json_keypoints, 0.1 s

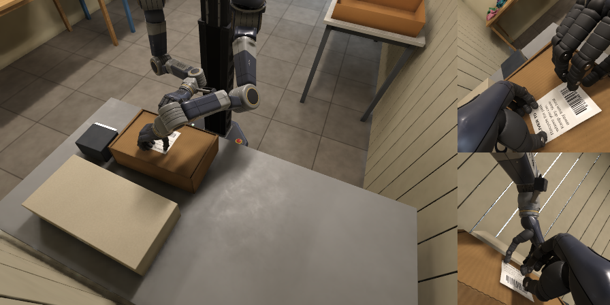R 461 77 925, 79 -1 -61, 61 -1 79, 18, tips 15 30 124, 21 63 125, 4 63 125, -12 63 121, -28 66 109. L 562 78 899, 0 3 -100, 0 100 3, 40, tips 15 -19 124, 21 -74 125, 4 -74 125, -12 -75 122, -27 -77 109. Base. Camera 986 517 1642, -55 -21 -81, -40 92 4
{"right": {"points": [365.8, 79.1, 997.6, 449.4, 77.5, 909.5, 472.5, 77.0, 939.6], "thumb": [15.3, 30.2, 124.3], "index": [21.4, 63.3, 125.5], "middle": [4.2, 63.0, 125.4], "ring": [-12.0, 63.3, 121.1], "little": [-28.1, 65.5, 109.1]}, "left": {"points": [562.2, 74.0, 1019.0, 562.0, 108.3, 900.1, 562.0, 48.0, 898.0], "thumb": [15.0, -19.0, 124.1], "index": [21.0, -74.4, 125.1], "middle": [3.8, -74.3, 125.0], "ring": [-12.3, -75.3, 121.7], "little": [-27.5, -76.9, 109.2]}, "base": [0.0, 0.0, 0.000]}

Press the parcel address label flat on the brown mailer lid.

{"right": {"points": [358.6, 79.7, 1002.4, 442.2, 78.0, 914.2, 465.3, 77.6, 944.3], "thumb": [15.1, 29.5, 124.4], "middle": [4.2, 62.8, 125.3], "ring": [-12.0, 62.8, 121.1], "little": [-28.0, 65.6, 109.1]}, "left": {"points": [562.9, 73.3, 1013.9, 561.9, 110.3, 895.4, 561.9, 47.1, 892.6], "thumb": [15.1, -19.0, 124.1], "index": [20.9, -74.6, 125.1], "middle": [3.5, -79.7, 127.3], "ring": [-12.3, -75.1, 121.7], "little": [-27.4, -76.8, 109.2]}, "base": [0.1, 0.0, 0.000]}
